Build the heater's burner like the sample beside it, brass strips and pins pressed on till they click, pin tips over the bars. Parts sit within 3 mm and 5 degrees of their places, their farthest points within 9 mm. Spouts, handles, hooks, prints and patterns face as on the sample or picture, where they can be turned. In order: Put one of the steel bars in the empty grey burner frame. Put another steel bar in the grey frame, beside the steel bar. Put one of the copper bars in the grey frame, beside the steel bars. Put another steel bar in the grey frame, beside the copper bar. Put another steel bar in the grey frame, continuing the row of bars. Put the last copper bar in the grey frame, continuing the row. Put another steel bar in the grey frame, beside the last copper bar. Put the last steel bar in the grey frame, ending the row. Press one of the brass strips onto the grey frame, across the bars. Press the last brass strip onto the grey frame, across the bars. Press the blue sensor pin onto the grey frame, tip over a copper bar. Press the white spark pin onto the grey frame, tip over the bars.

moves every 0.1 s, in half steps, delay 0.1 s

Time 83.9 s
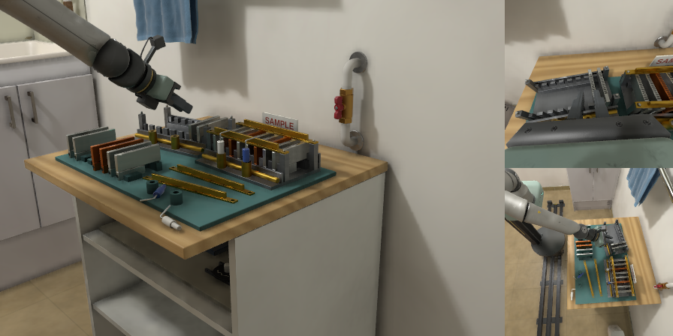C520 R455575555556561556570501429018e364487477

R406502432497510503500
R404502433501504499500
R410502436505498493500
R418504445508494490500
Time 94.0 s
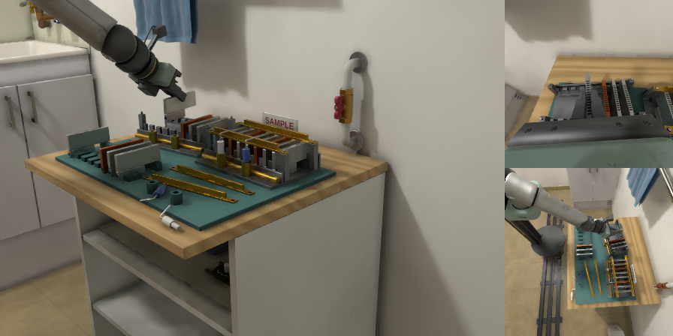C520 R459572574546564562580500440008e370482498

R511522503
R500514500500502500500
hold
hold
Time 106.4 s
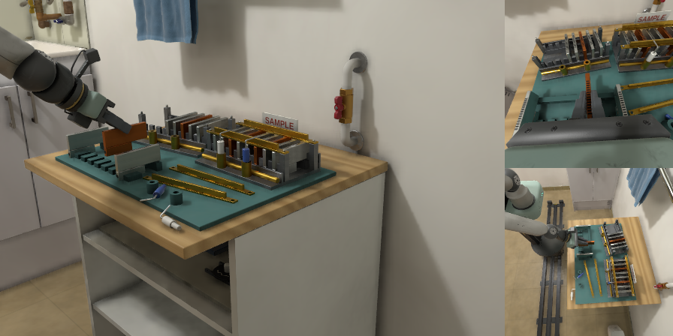C520 R433576536554564554571500429008e346484457

R540470607500490500500
R541474611500492500500
R542476613500492500500
R541478608500492500500
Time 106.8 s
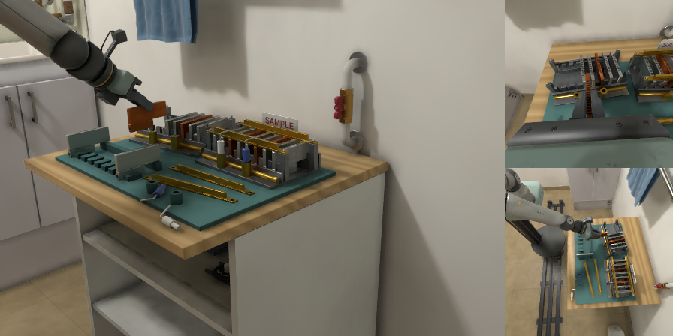C520 R442570560550564558576500434008e359478478

R536484600500492500500
R534494588500494500500
R526510568500496500500
R518524546500496500500
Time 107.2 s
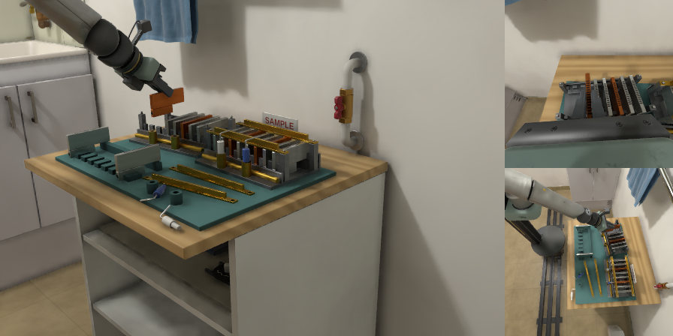C520 R449569580547565560579500438008e367477497

R509530522
R503524506
R500514497
hold
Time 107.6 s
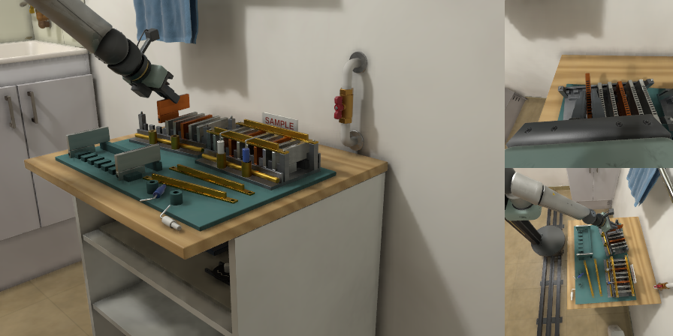C520 R451574582546565561579500439008e370482498

hold
hold
R500506500
R500514500
R500524500
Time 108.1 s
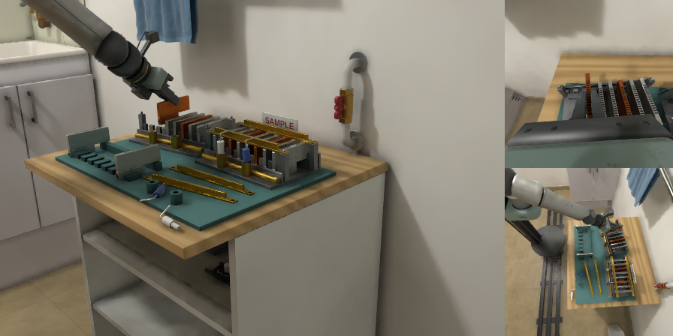C520 R451576582546565561579500439008e371484497

R499528499
R500530500
R500528500
R500526500
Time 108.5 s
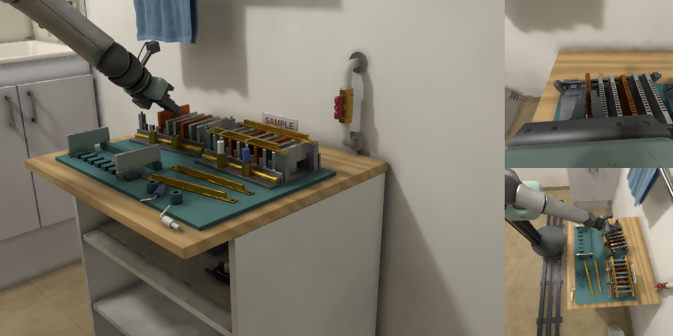C520 R450582582546565561579500439008e374490494

R500520500
R500510500
hold
hold
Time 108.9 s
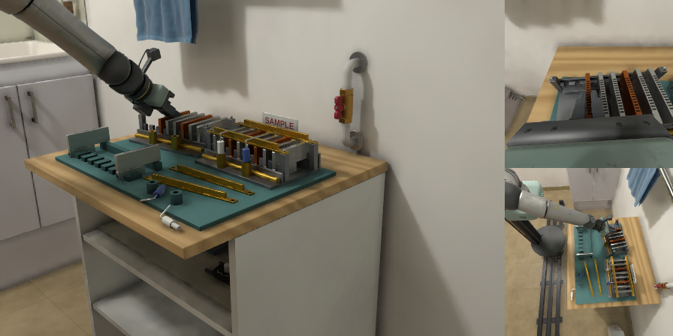C520 R450585582546564561579500439008e375493492

R500502500500502500510
R500502500500502500509
hold
hold
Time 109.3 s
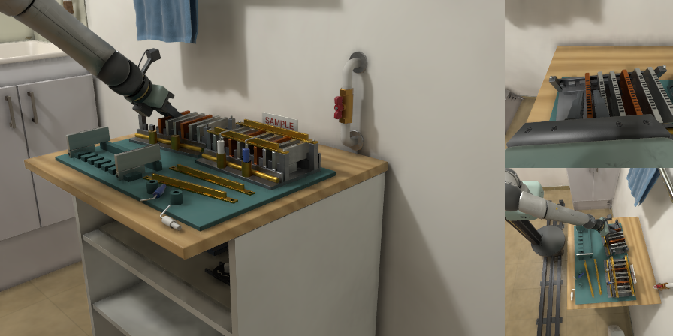C520 R450585582547564560579500438017e375494492

R500498500
R500486500
R499472501
R499458501
R497454497499500499500
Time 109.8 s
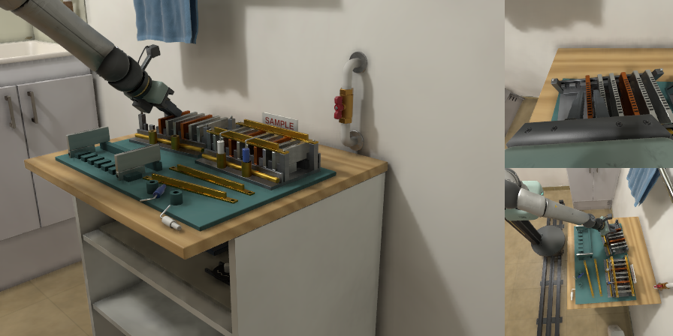C520 R450581582547564560579500438017e373488494

R483466491493502498500
R466484477486506496500
R442494463479510495500
R423498448475514493500
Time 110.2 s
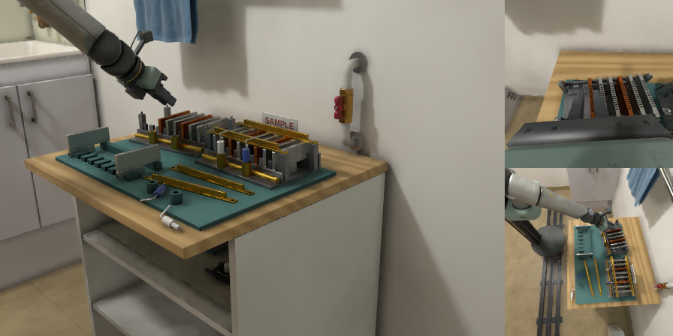C520 R445575579550567554577494436017e366479493

R411500443476514495500e456462467
R404502441485512498500e455470457
R401504444501508501500e456494427
R402502448514506504500
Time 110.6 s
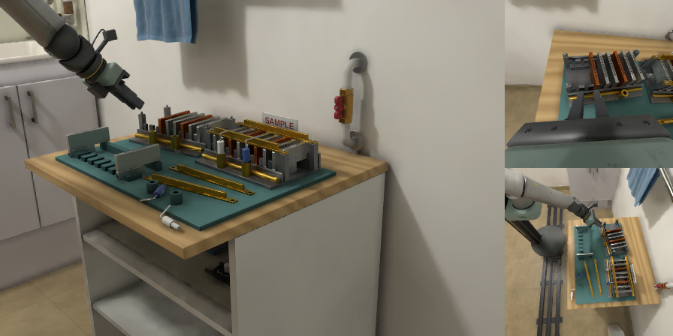C520 R425575567557572539570482431017e357474481

R410506454522502507500
R421510463525500507500e457578372
R446520473521500505500e471590394
R467530484513498502500
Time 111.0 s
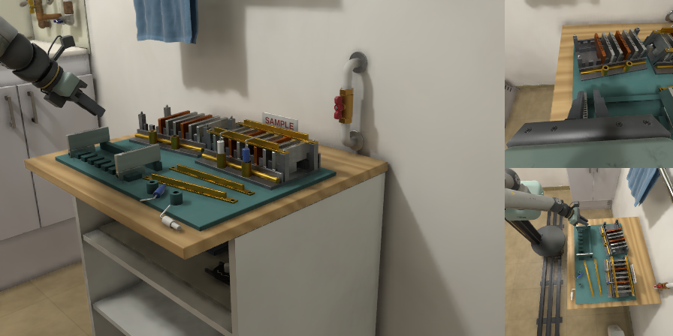C520 R406576557555567549569496428017e348488456

R485540495
R494542497501500501500
R500534500
R500524500
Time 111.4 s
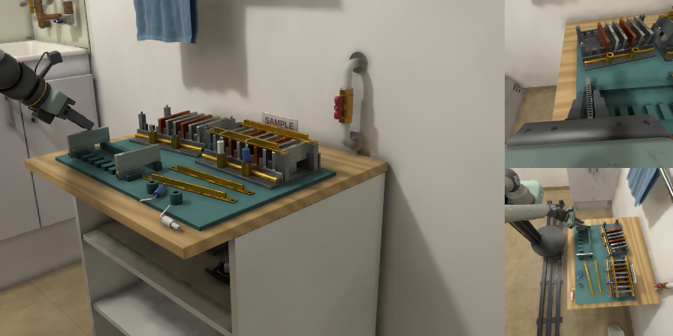C520 R403585556554566552569500428017e350499451

R500512500
hold
R500502500
hold
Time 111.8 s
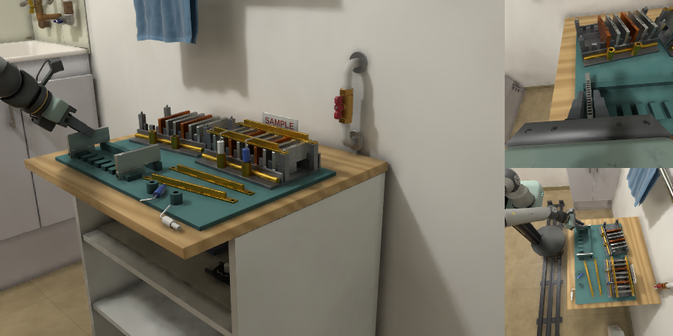C520 R403587556554566552569500428017e350501451

R500500500500500500483
hold
hold
hold
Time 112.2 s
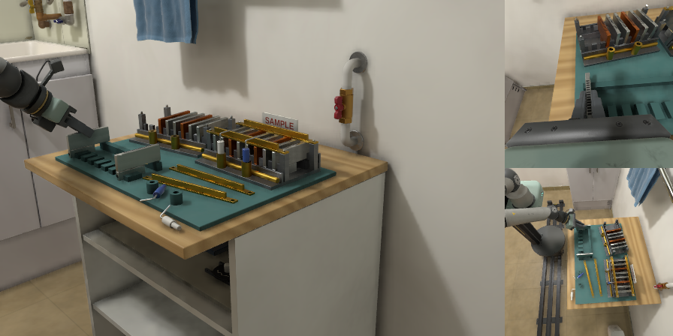C520 R403587556554566552569500428008e350501451

R500498500
R500484500
R503466503
R514452512503496503500
R528446526503492506500e495436537
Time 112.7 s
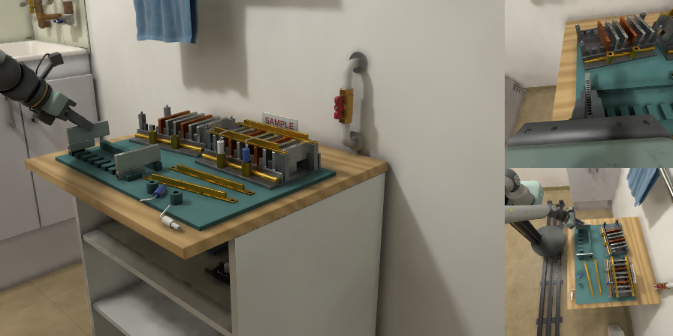C520 R405581557553566553570501429008e349493454

R557454548502488509500e521434568
R582466566502486509500e543432601
R595476573503488503500e552444614
R598480570500492497500e552464612
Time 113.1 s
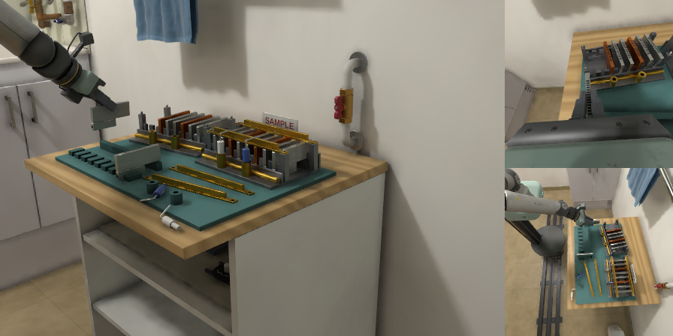C520 R421573570544567559576506436008e356479473

R597486566497494494500e549482604
R592492560498496491500e542494597
R578502551498498491500e537506580
R560512540497498494500
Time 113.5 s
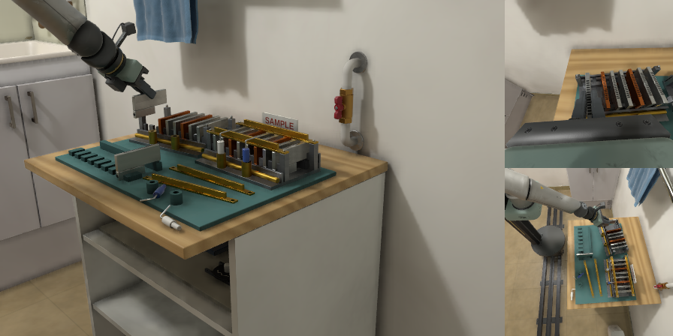C520 R441571583545566560579501439008e365477495

R536520522
R515524505
R504516499
hold
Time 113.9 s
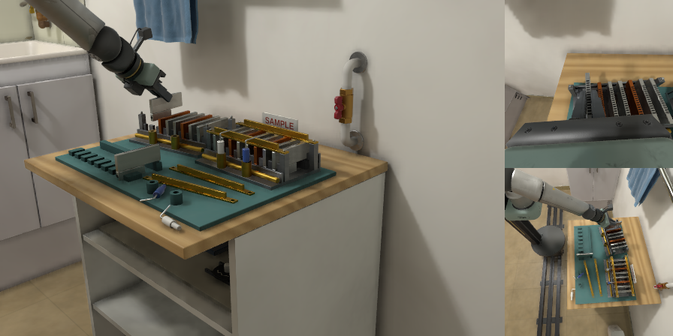C520 R446574586546566560579500439008e370481499

hold
R499508499
R499516499
R499522499
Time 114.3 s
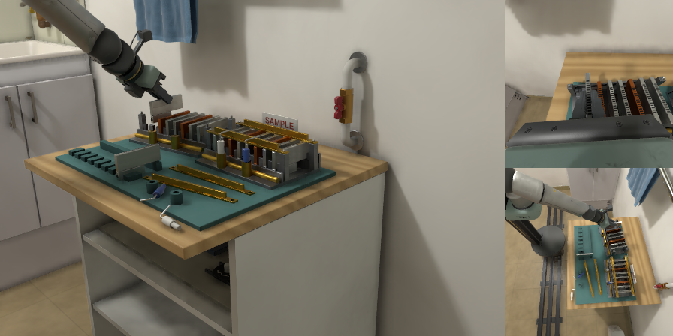C520 R445576586546566560579500439008e370482498

R500528500
R500532500
R499530501
R500526500
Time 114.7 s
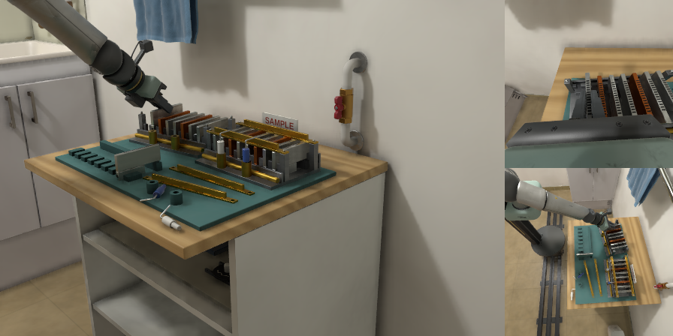C520 R445583586546566560579500439008e373489495

R500522500
R500512500
hold
hold
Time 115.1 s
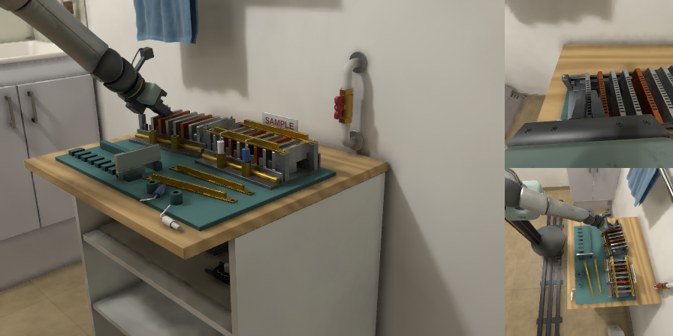C520 R445585586546566560579500439008e375492494

R500502500499500501510
R500502500499500501509
hold
hold
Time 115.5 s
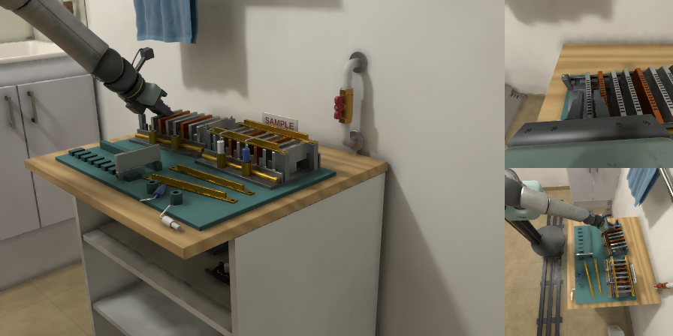C520 R445586586546566559579500439017e374491495

R500498500
R500486500
R500470500
R499458501
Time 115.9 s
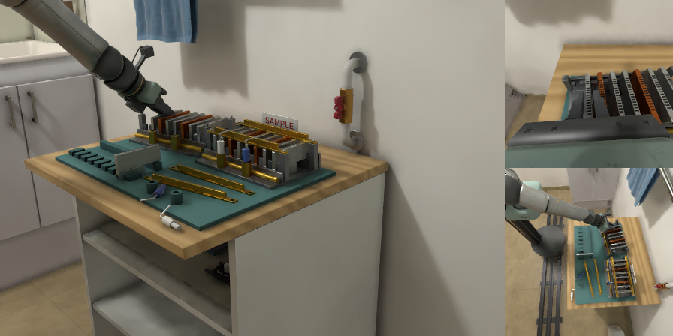C520 R445582586546566559579500439017e373488496

R499454499
R498466480500502500500
R497482455
R495492423501504499500
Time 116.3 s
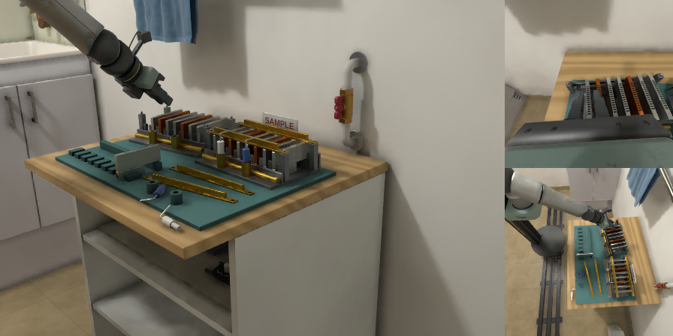C520 R445575581546566559579500438017e368481495

R495496402501506499500
R494498389503508500500
R492500386501506499500
R492502383500506500500
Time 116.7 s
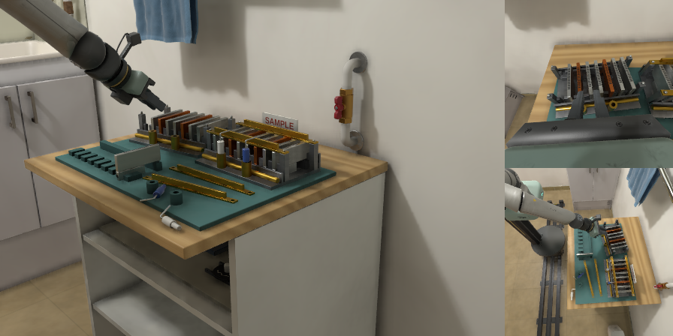C520 R443574558550565557575500434017e360481477

R493500385500506500500
R493502388501508499500
R493502391501508499500
R495506402500506500500
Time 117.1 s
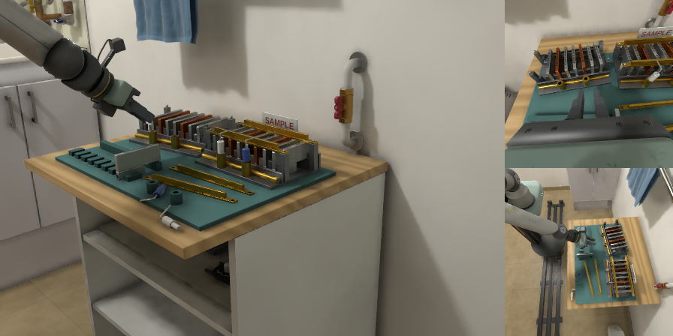C520 R442575533554565555571500430017e350481463

R494512416500504500500
R495522435
R498530453500502500500
R501536477500502500500
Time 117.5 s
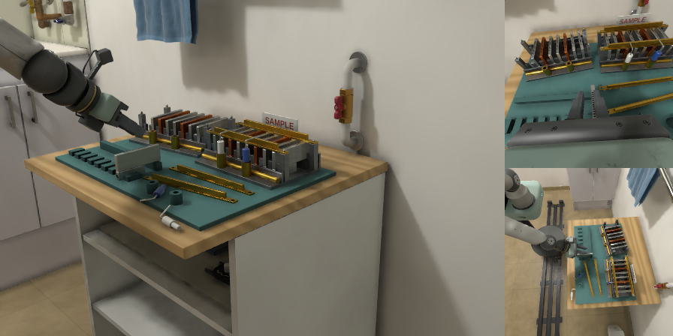C520 R440579518555564553570500429017e345484457

R500540494
R500536500
R500526500
R500514500
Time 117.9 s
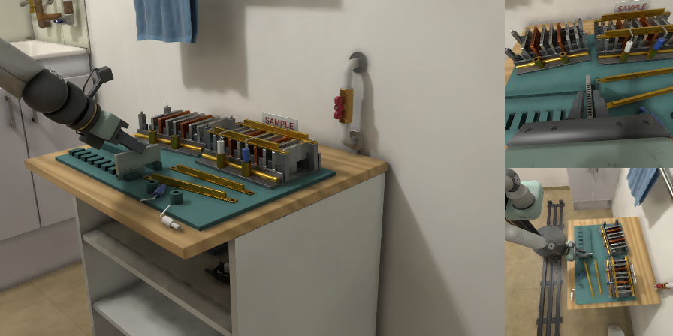C520 R440587517555564553570500428017e346491453

hold
hold
R500500500500500500483
hold
hold
